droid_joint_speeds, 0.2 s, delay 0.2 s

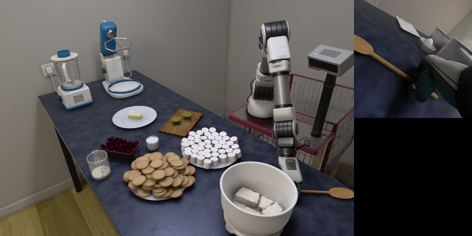R joints -29 31 13 116 27 -10 -32, 737 312 -3, 7 6 -100, 75 66 9, 14, tips 17 26 106, 17 68 108, 6 44 75, -10 40 66. Camera 1478 556 739, -56 -65 -51, -74 67 -5

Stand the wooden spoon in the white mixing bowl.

[0.00, 0.00, 0.00, 0.00, 0.00, 0.00, 0.00, 0.93, 0.005, 0.003, 0.000, 0.006, -0.015, 0.001, 0.000, 0.000, 0.000, 0.000, 0.000, 0.000]
